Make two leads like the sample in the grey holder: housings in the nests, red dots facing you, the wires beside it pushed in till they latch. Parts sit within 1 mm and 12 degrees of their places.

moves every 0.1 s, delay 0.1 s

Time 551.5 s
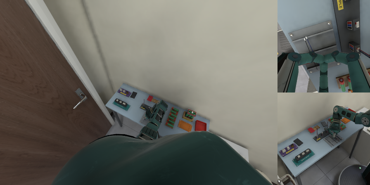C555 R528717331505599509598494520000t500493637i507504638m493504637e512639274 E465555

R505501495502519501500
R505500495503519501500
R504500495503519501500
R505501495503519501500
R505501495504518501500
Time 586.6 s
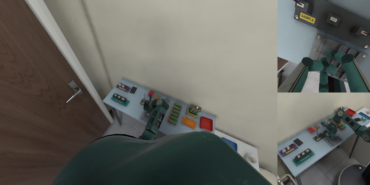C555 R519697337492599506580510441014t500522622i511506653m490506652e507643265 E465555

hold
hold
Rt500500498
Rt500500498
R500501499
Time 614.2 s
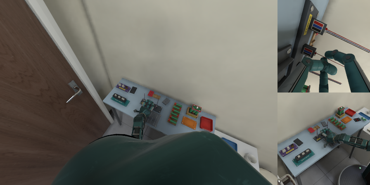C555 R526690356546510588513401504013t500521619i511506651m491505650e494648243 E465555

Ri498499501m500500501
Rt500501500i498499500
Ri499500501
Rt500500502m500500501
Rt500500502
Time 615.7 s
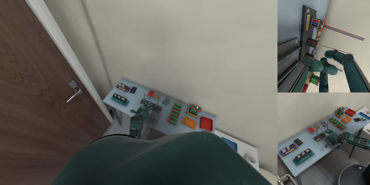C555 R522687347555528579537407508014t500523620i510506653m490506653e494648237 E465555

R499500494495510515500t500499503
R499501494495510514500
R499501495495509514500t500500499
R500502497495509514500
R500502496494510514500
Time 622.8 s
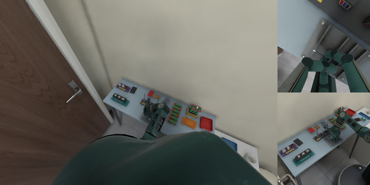C555 R519701329491599505590510457013t500522623i510506652m490506652e507644262 E465555

Rt500500502i493496496m507496496
Rt500500499
Ri494497497
Ri497499499m503499499
hold
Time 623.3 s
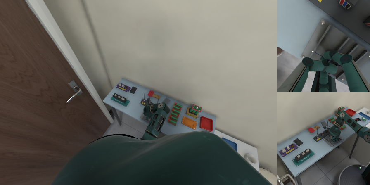C555 R519701329491599505590510457009t500522622i507504651m493504651e507644262 E465555

Ri498499499
Rt500499499
hold
hold
hold
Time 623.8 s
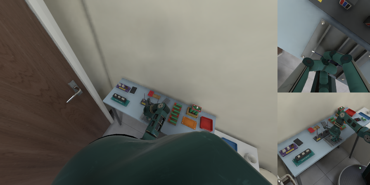C555 R519701329491599505590510457009t500521621i507504651m493504651e507644262 E465555

hold
hold
hold
hold
hold
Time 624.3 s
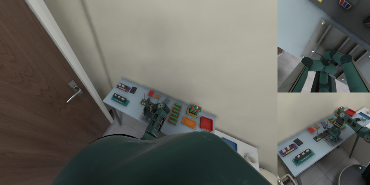C555 R519701329491599505590510457008t500521621i507504651m493504651e507644262 E465555

hold
hold
hold
hold
hold
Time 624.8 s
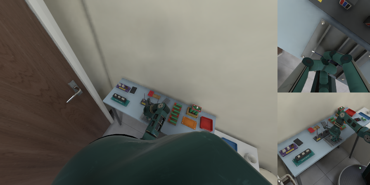C555 R519701329491599505590510457008t500521621i507504651m493504651e507644262 E465555

hold
hold
hold
hold
hold
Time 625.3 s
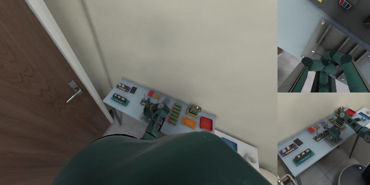C555 R519701329491599505590510457008t500521621i507504651m493504651e507644262 E465555

hold
hold
Rt500501498i503502500m498501500
Rm497502500
Ri503502500
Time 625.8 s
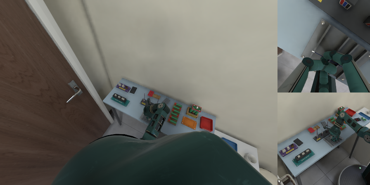C555 R519701329491599505590510457010t500521620i508505650m492504651e507644262 E465555

Rt500500498i503502500m496502500
Ri504502500m497502501
Rt500500499i504502501m497502502
R500501500i504502502m500500501
Rt500501501i501500502m502499501
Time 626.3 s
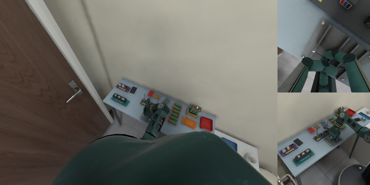C555 R519702329491599505590510457014t500522617i511507650m491505650e507644262 E465555

Ri498499501m503498500
Rt500500502i497498500m503498500
Rt500500502i497498500m501499500
Rm499501500
Rt500500499m497502501
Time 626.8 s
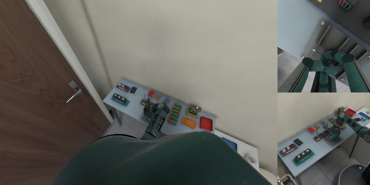C555 R519701329491599505590510457010t500522620i509505650m493504650e507644262 E465555

R499501499i501500501m496502501
R499499499i503501501m496503501
R499497500t500500499i504502501
R500495500m498501501
R500494500t500500501i501500501m501499501
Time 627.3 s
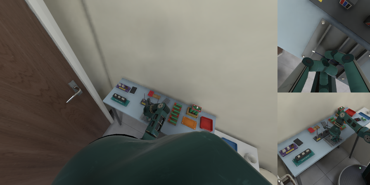C555 R519701329491599504590510457016t500523618i511506651m489507651e507644262 E465555

R500495500m503498500
R500497500t500500502i499499500m503498500
Rt500500502i499499500
Rt500500503
Rt500499504
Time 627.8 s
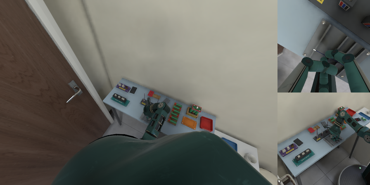C555 R519699329491599505590510457014t500523621i511506652m491505652e507644262 E465555

Rt500500502
Rt500500498
Rt500500498
Rt500500499
hold
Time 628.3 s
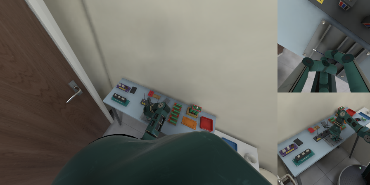C555 R519699329491599505590511457013t500522621i511506652m491505652e507644262 E465555

Rt500500501
Rt500500502
hold
Rt500500498
Rt500500499
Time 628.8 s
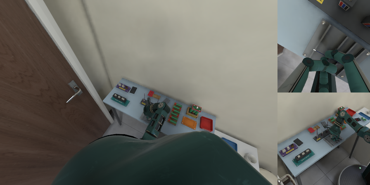C555 R519699329491599505590511457013t500522624i511506652m491505652e507644262 E465555

Rt500500498
hold
Rt500500501
Rt500500502
hold
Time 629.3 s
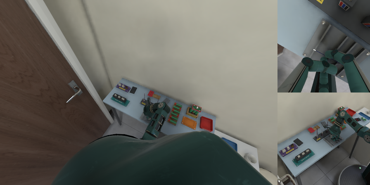C555 R519699329491599505590510457013t500522621i511506652m491505652e507644262 E465555

Rt500500498
Rt500500499
Rt500500498
Rt500499500
Rt500500501
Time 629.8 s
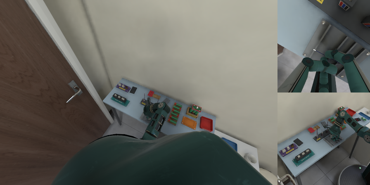C555 R519699329491599505590510457013t500523621i511506652m491505652e507644262 E465555

Rt500500502
hold
R500499500t500500498
R500496500t500500499
R499495498500498500500t500500498
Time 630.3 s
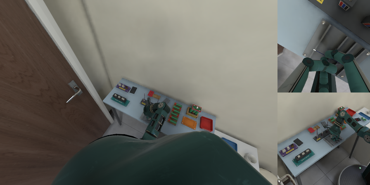C555 R519699329491599505590510457013t500522622i511506652m491505652e507644262 E465555

R497497495500492500500t500500499
R495499491500487500500t500500501
R495500490500486500500t500500502
R494500490500486500500t500500503
R494501490500486500500
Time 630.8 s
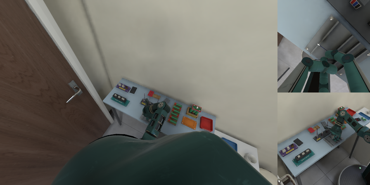C555 R517697325490599503596510474013t500522622i511506652m491505652e506644261 E465555

R495501490500486500500t500500499
R495501491499487500500t500499499
R496501495499491500500
R498500498500496500500t500500499
R500500500
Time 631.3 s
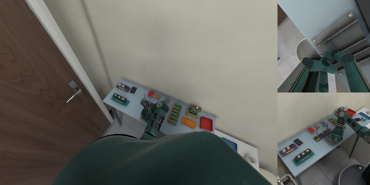C555 R514698321490599501599510495013t500522622i511506652m491505652e506644262 E465555

Rt500501500
Rt500500502
Rt500500503
hold
Rt500500499m498501501
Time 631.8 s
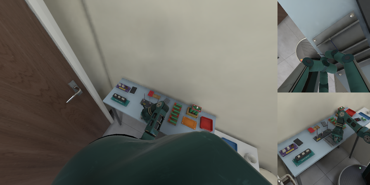C555 R514698321490599501599510495013t500522624i511506652m491505652e506644262 E465555

Rt500499499
hold
Rt500500499
hold
Rt500500501
Rt500500502
hold
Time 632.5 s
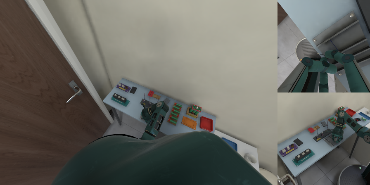C555 R514698321490599501599510495014t500522623i511506652m490506653e506644262 E465555

Rt500501498
Rt500500498
hold
Rt500500501
hold
R498500500500499500500t500500502
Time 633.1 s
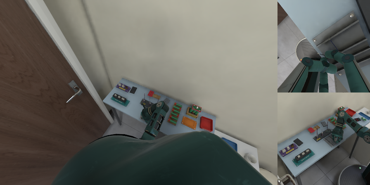C555 R514698321490599501599510495014t500522623i511506652m490506653e506644262 E465555

R493502500500498500500
R491504500499497500500t500500499
R494504500
R498503501
hold
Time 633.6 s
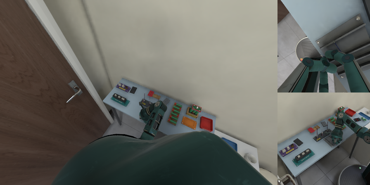C555 R512699321490599500599510498014t500522623i511506652m490506653e505644262 E465555

R500501500t500500501
Rt500500502
hold
Rt500500499
hold
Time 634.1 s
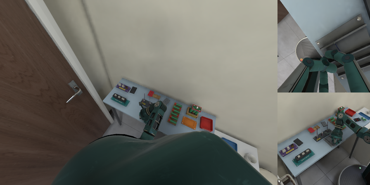C555 R512700321490599500599510498014t500522625i511506652m490506653e505644262 E465555

hold
hold
Rt500500501
hold
R501500499
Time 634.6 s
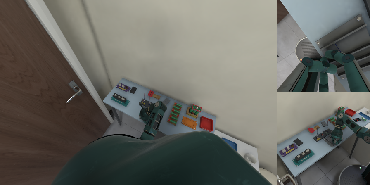C555 R511700321490599500599510498014t500522624i511506652m490506653e505644262 E465555

R502500498t500500499
R504500497
R505500498t500500499
R504500500
Rt500499501
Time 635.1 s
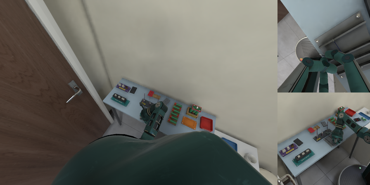C555 R513700320490599500599510498015t500523623i511506652m490506653e506644262 E465555

R501500500t500499502
hold
Rt500501498
Rt500501498
hold
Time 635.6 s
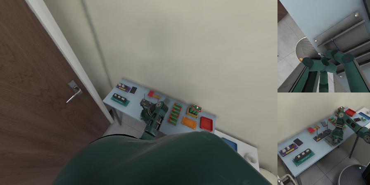C555 R514700320490599500599510498014t500522623i511506652m490506653e506644262 E465555

hold
Rt500499502
hold
hold
Rt500501498
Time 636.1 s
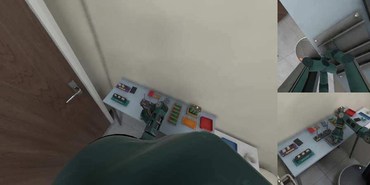C555 R514700320490599500599510498014t500522624i511506652m490506653e506644262 E465555

Rt500501498
hold
hold
Rt500499502
hold
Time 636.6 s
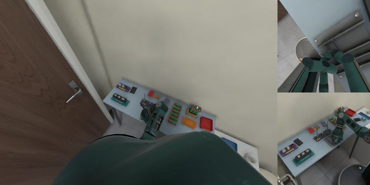C555 R514700320490599500599510498015t500523622i511506652m490506653e506644262 E465555

hold
Rt500500498
hold
hold
Rt500500501
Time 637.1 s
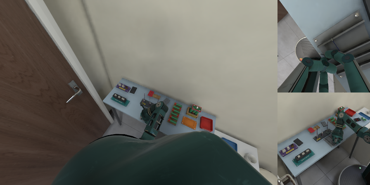C555 R514700320490599500599510498014t500522622i511506652m490506653e506644262 E465555

hold
Rt500500502
hold
R500501500t500500498
R500502500t500500498
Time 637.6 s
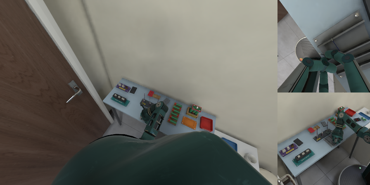C555 R514700320490599500599510498014t500522624i511506652m490506653e506644262 E465555

R500503500
R500504500t500500501
Rt500500502
hold
Ri500500501m498501500
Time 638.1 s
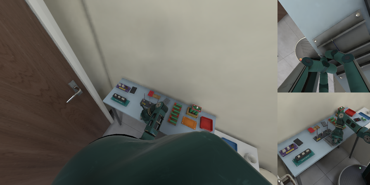C555 R514701320490599500599510498014t500522624i511506652m490506652e506644262 E465555

Rt500500498m497502500
Ri499500501
Rm497502501
Ri501501501m499501501
Rt500500502i503502501m501499501
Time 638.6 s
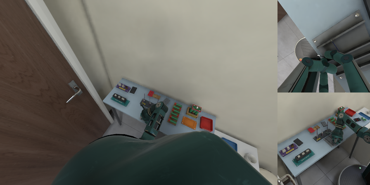C555 R514701320490599500599510498014t500522622i509505652m488507652e506644262 E465555

R500502499500500500500i504502501m503498500
Rt500500502i504503501m503498500
Rt500500498i504503501
Rt500500498
hold
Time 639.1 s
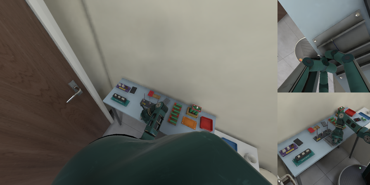C555 R514701320490599500599510498013t500522623i511506652m492505652e506644262 E465555

hold
R500502500
hold
hold
hold
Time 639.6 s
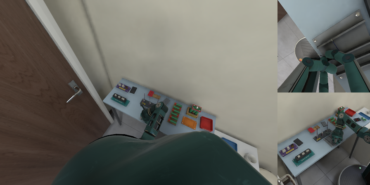C555 R514701320490599500599510498013t500522622i511506652m492505652e506644262 E465555

hold
hold
hold
Rt500500502i495497498m507496496
Rt500500501
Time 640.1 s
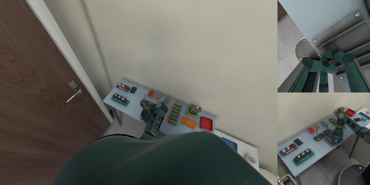C555 R514701320490599500599510498013t500522622i511506652m492505652e506644262 E465555

Rt500500498m507496496
Rt500500499m507496496
R499501499t500500499
Rt500500499
Rt500499499i498499499m501499498
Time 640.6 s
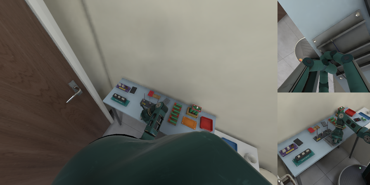C555 R514701320490599500599510498005t500522622i508504650m499501648e506644262 E465555

Rm499500499
Rt500500499m498501500
Rt500500498i498499499m498501500
Rt500501498i497498499m498501501
Rt500501498
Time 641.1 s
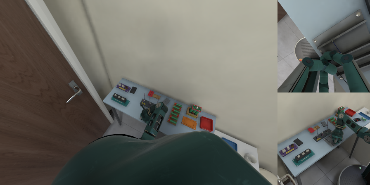C555 R514702320490599500599510498005t500522619i507504650m497502648e506644262 E465555

hold
Rm502499500
R500499500t500500501
R500498500
Rt500499499
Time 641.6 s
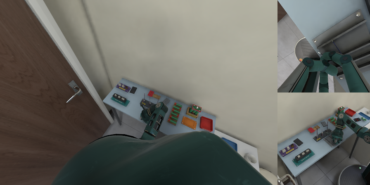C555 R514701320490599500599510498006t500522619i505503650m496502650e506644262 E465555

Rt500499500
Rt500500499
R500500501500502500500t500500498
R500500501500505500500
R500500501500507500500t500500499
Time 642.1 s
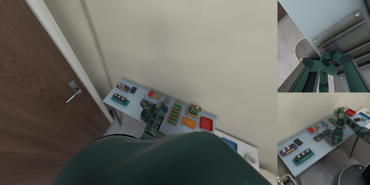C555 R514701320490599500599510496005t500522617i506503650m496502650e505645261 E465555

R500500502500507500500t500500501
R500500502500507500500
R500500502500507500500t500500502
R500500502500507500500t500500503
R500500502500507500500t500500501
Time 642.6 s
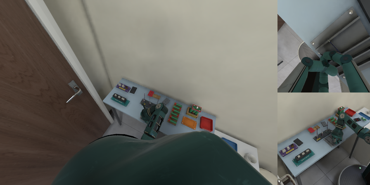C555 R514701321490599501598510484006t500522618i506504650m496502650e505645260 E465555

R500500501500505500500t500500499
Rt500500499
Rt500500499
Rt500500498
hold
